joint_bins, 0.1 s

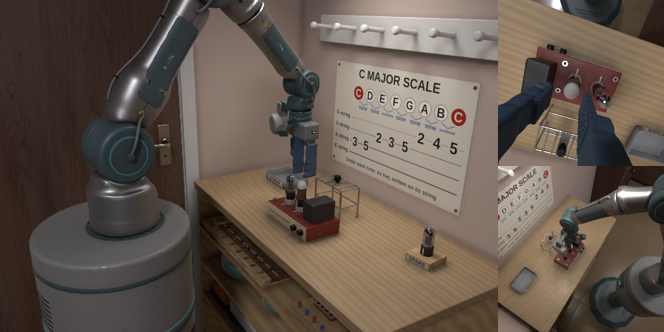R joints -1 30 107 0 43 8, 555 11 1029, 1 0 -100, 11 99 0, 40. Torso joints 265. Base. Camera -268 -921 1483, 54 77 -34, 82 -57 -1

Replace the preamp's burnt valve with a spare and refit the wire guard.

128 131 129 128 125 128 114 128 128 128 128
